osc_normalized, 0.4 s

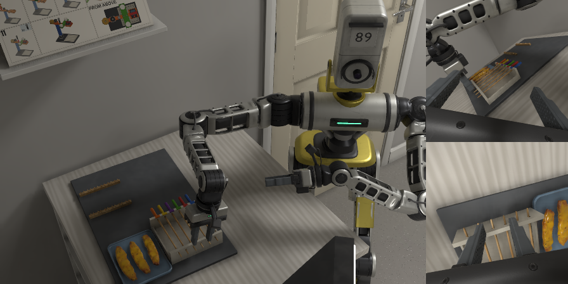R 484 -434 92, 11 -17 -98, 54 -82 21, 37. L 315 -245 166, 10 -99 -11, -77 -1 -64, 110. Base. Camera 1477 -255 1258, -77 -10 -63, -10 99 -4

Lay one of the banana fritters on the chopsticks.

[0.003, -0.047, -0.178, 0.000, 0.000, 0.000, 0.33, 0.000, 0.000, 0.000, 0.000, 0.000, 0.000, -1.00, 0.000, 0.000, 0.000]
